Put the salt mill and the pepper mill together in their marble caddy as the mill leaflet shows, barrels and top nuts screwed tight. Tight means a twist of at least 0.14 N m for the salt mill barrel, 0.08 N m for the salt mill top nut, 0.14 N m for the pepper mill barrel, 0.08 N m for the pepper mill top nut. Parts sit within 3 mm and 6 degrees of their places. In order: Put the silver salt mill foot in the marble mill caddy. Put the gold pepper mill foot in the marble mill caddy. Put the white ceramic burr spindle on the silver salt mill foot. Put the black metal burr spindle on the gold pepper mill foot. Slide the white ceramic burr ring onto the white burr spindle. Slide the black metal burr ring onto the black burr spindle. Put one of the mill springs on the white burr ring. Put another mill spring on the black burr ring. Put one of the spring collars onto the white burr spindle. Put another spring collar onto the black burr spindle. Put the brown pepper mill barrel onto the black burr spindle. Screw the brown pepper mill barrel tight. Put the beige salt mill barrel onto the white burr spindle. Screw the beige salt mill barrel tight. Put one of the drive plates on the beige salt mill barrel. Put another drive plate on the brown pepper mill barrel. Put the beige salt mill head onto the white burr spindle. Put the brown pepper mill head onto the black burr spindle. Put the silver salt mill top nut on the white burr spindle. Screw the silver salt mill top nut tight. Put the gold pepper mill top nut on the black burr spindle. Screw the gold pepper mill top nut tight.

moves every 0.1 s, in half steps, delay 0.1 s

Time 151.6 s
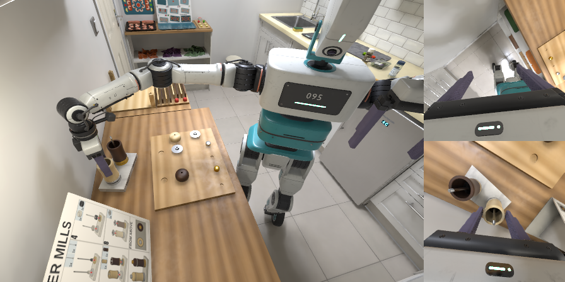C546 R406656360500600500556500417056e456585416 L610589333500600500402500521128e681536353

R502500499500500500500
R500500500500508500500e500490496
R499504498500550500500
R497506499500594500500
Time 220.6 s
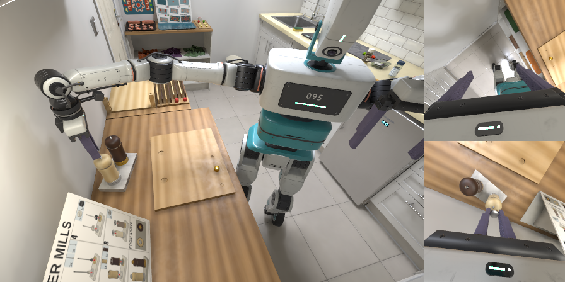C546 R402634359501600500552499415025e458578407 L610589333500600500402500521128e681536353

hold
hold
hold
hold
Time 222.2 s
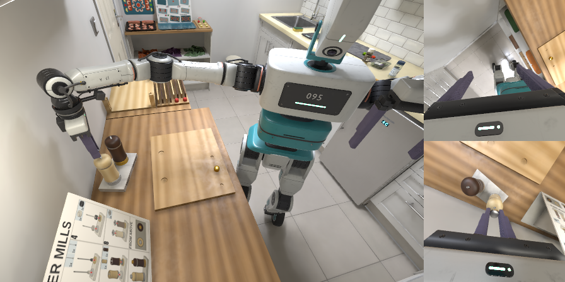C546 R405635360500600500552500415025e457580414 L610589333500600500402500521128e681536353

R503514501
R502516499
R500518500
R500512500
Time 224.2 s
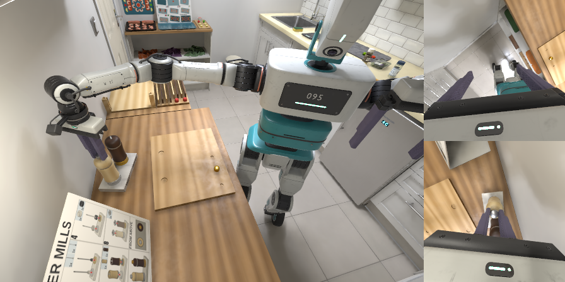C546 R405640360499600500406500533025e456581415 L611589333500600500402500521128e681536353

R499502503500526500516
R501500502
hold
hold
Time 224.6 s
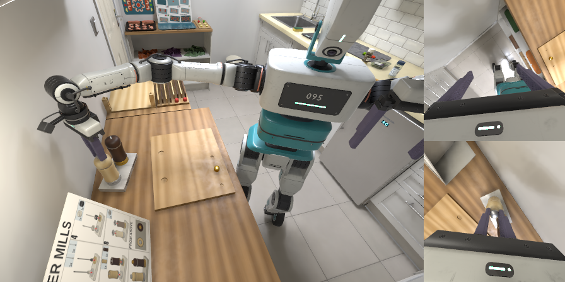C546 R406639360499600500414500552025e456581416 L610589333500600500402500521128e681536353

hold
hold
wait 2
R500498500500458500500
R500498500500414500500e500492500
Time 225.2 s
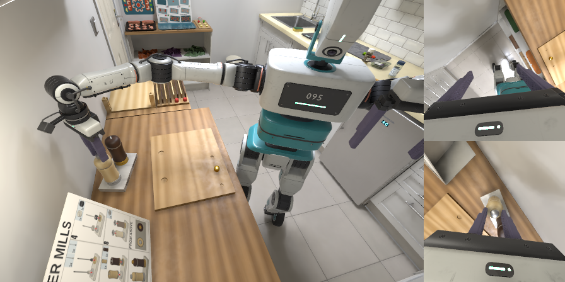C546 R406639361499600500409500541041e456581416 L610589333500600500402500521128e681536353

R500500500502398499500
R499500498500396500500
R500500500500396500500
R500500500500398500500
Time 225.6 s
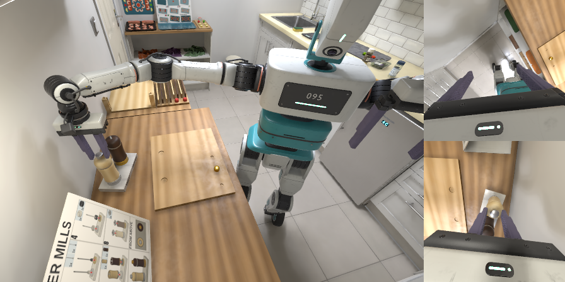C546 R406639360500600500403499474041e456581415 L610589333500600500402500521128e681536353

R500500500500398500500
R500500500502398499500
R500500500502396499500
R500500500500396500500
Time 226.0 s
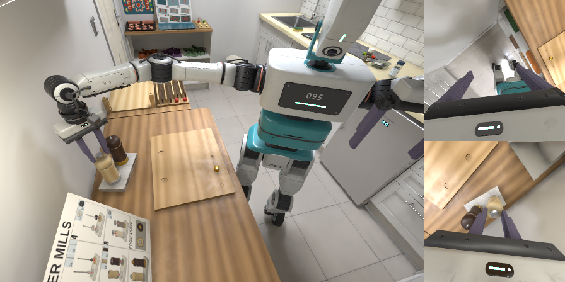C546 R406639360500600500458500409041e456581415 L610589333500600500402500521128e681536353

R500500500500398500500
R500500500500398500500e501496502
R500500500500396500500
R500500500500404500472
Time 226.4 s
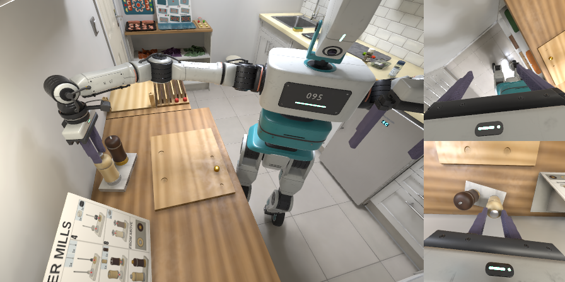C546 R406639360500600500534500406041e456581415 L610589333500600500402500521128e681536353

R500502500500440500500
hold
R500500500
hold
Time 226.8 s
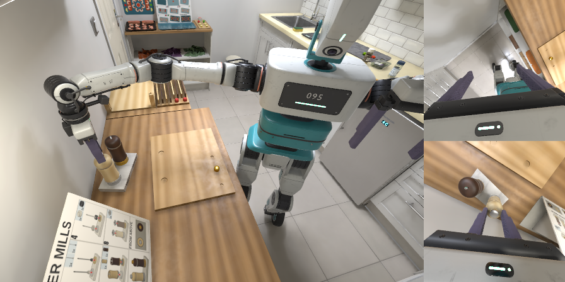C546 R406639360500600499557500418030e456581415 L610589333500600500402500521128e681536353

hold
R500500500500508500500
R500504500500548500500
R498508501500592500500
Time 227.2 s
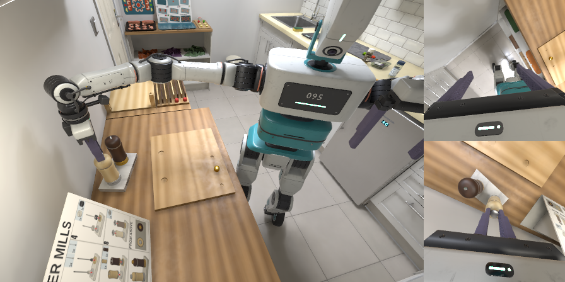C546 R406639360500600499551500414024e456581415 L610589333500600500402500521128e681536353

R498508501500614500500
R498508501500620500500
R498508501500620500500e500494500
R496508502500618500500
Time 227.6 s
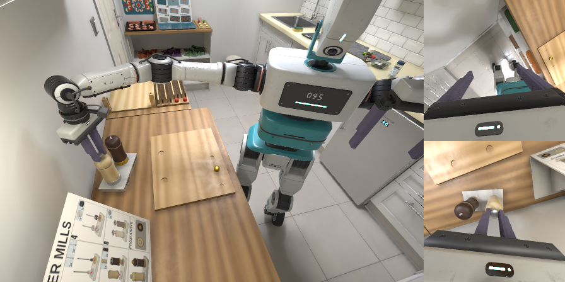C546 R406639360500600500470500405024e456582415 L611589333500600500402500521128e681536353

R496508502500618500500
R498508501500620500500
R498508501500620500500
R498508501499620498500
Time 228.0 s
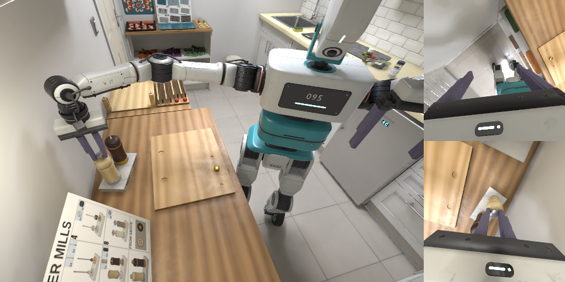C546 R406639360500600500404500474024e456581415 L611589333500600500402500521128e681536353

R498508501500618500500
R498508501500610500500
R498504501500570500500
R501500502500526500517
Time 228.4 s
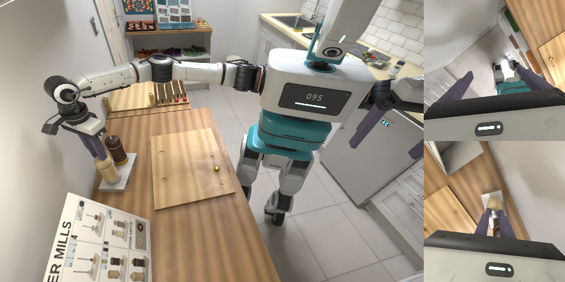C546 R405640360500600500411500545024e456581415 L611589333500600500402500521128e681536353

R501498502
hold
hold
hold
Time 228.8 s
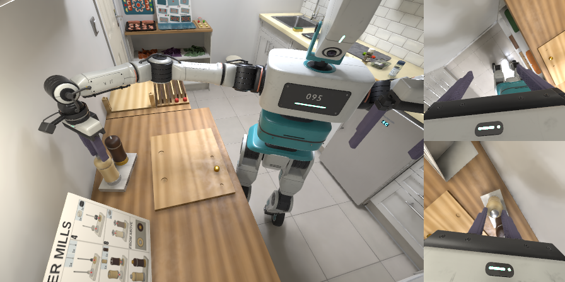C546 R406639361500600500412500547041e456581415 L610589333500600500402500521128e681536353

hold
R499500498500452500500
R500502500500402500500e499492498
R500502500500384500500
R500500500500382500500
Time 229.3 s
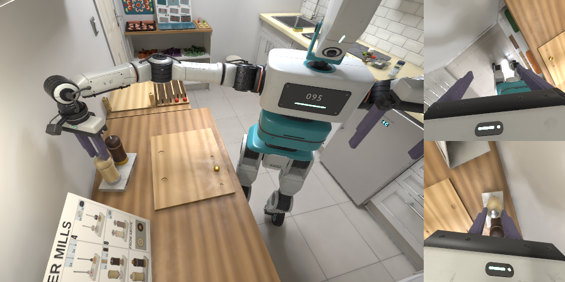C546 R406639361500600500400500502041e456580415 L610589333500600500402500521128e681536353

R500500500500382500500
R500500500500382500500
R500500500500382500500
R500500500502382499500
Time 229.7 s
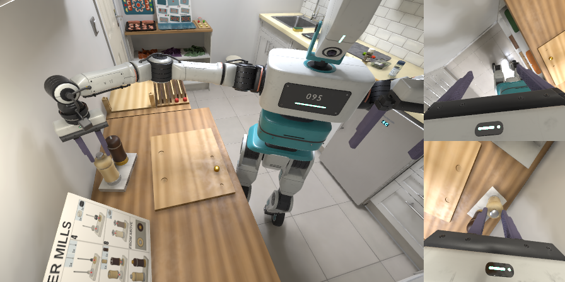C546 R406639360500600499428499431041e456581416 L610589333500600500402500521128e681536353

R500500500502382499500
R500500500500382500500
R498500501500382500500
R500500500500390500471e501494502
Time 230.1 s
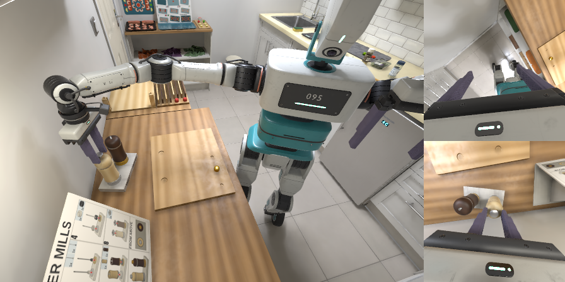C546 R405639361500600500519500402041e456582415 L610589333500600500402500521128e681536353

R502500499500432500500
R500500500500476500500
hold
hold
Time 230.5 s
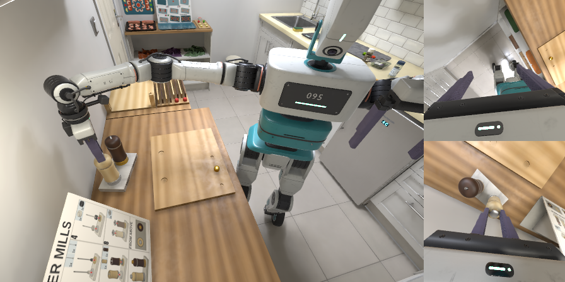C546 R406639361500600500557500418025e456581415 L610589333500600500402500521128e681536353

hold
R500500500500508500500
R498504501500550500500
R498508501500594500500
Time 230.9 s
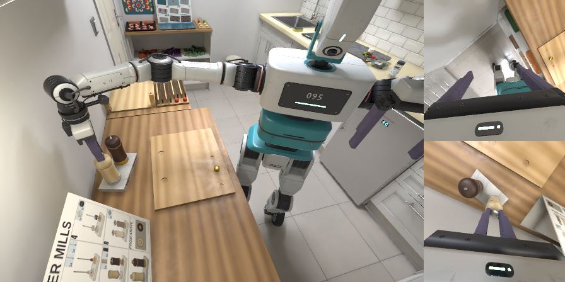C546 R406639360500600500551500414025e456581415 L610589333500600500402500521128e681536353

R498510501500614500500
R498510501500618500500
R498510501500620500500
R498510501500620500500
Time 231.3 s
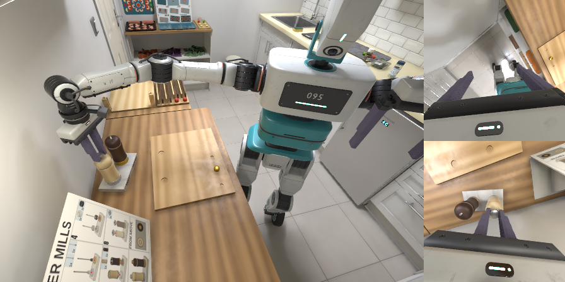C546 R406639360500600500470500405025e456581415 L611589333500600500402500521128e681536353

R498510501500618500500
R496510502500618500500e501494502
R496510502500620500500
R498510501500620500500
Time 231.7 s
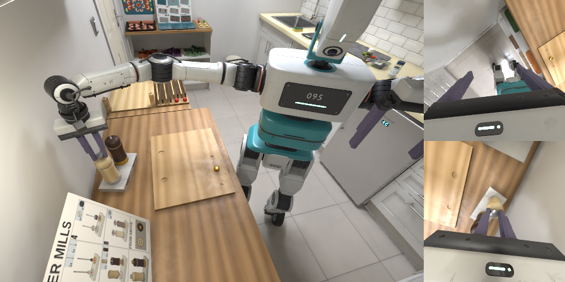C546 R406639360500600500403500474025e456580415 L611589333500600500402500521128e681536353

R498510501500618500500
R498508501500610500500
R498504501500570500500
R498500501500526500516
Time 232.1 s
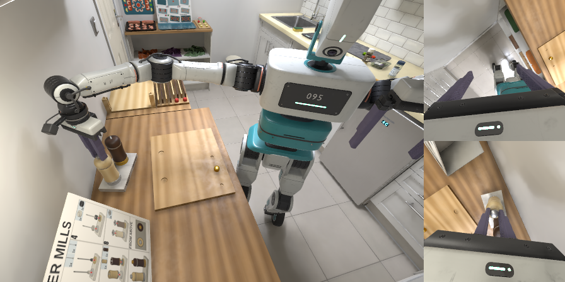C546 R406639360500600500410500543025e456581415 L611589333500600500402500521128e681536353

R500500500
hold
hold
hold
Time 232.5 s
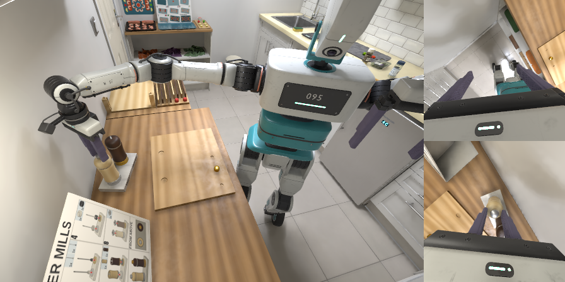C546 R406639360500600500412500547041e456581415 L610589333500600500402500521128e681536353

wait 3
R500500500500458500500
R500500500500416500500
R501500502500400500500
R500500500500400500500
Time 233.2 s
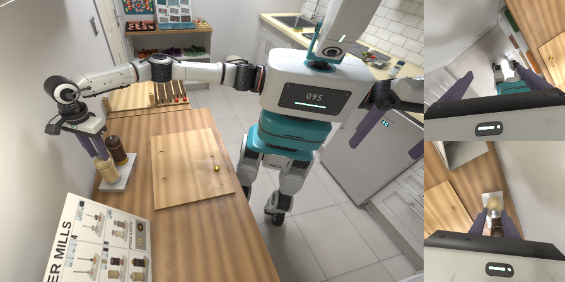C546 R406639360500600500402500518041e456581415 L610589333500600500402500521128e681536353

R500500500500400500500
R500500500500398500500
R500500500502398499500e503492496
R500500500502400499500
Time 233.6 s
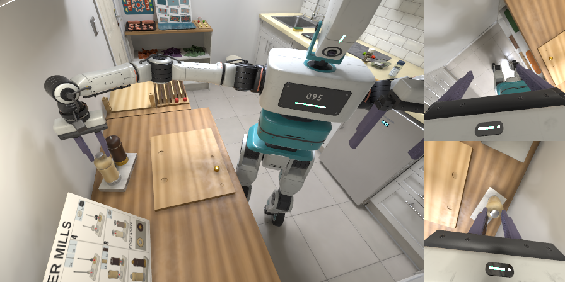C546 R406639360500600499417499445041e456582416 L610589333500600500402500521128e681536353

R499500498500400500500
R500502500500398500500
R501500502500398500500
R500500500500400500500
